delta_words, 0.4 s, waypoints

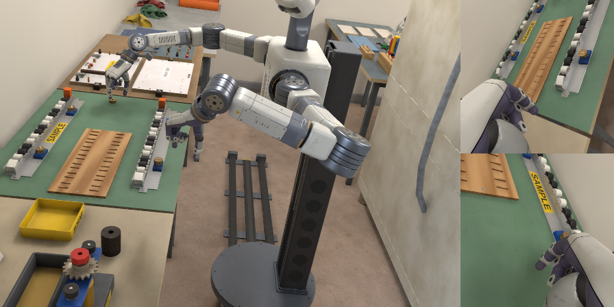R -368 752 1765, 0 100 -1, -68 0 -74, 36, tips 15 12 124, 15 81 125, 7 43 74, -10 40 66, -21 39 60. L -47 588 1071, 0 100 0, 76 0 -65, 41, tips 15 -8 125, 15 -86 126, 6 -43 75, -10 -41 66, -21 -39 59. Base. Camera 813, 6 48 88, 99 -12 0

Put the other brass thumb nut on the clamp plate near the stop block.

R left 34 down 30 away 64 cw 5 open 1t500500500i500501500m500500500r500500500l499501499 L right 0 open 1t500500500i500500500m500500499r500500499l500500499 B500501500
